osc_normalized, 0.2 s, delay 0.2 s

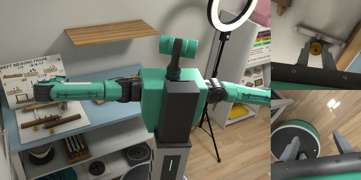R 336 -372 7, 0 0 -100, -16 -99 0, 76. L 343 636 27, 1 0 -100, 84 54 1, 26. Base. Camera -1032 308 1151, 81 -9 -58, -7 -100 5

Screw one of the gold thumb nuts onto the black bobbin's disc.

[0.000, 0.000, 0.000, 0.000, 0.000, 0.000, -0.38, 0.096, -0.164, 0.107, 0.000, 0.000, -0.049, 0.99, 0.000, 0.000, 0.000]
